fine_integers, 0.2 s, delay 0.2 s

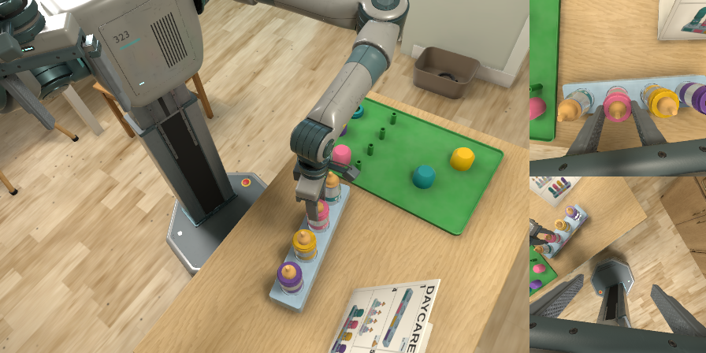R 337 -217 545, 0 0 -100, -50 -87 -1, 128. L 578 86 138, 0 0 -100, 49 -87 0, 50. Base. Camera 946 -227 998, -51 26 -82, 63 76 -14
33749,-21718,54491,-30292,8126,-29,12800,57822,8634,13819,30374,7953,43,4996,0,0,0

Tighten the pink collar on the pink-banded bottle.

33852,-21713,54463,-30305,8129,-23,12800,57803,8647,13318,30524,-7347,5,3996,6,-12,-6
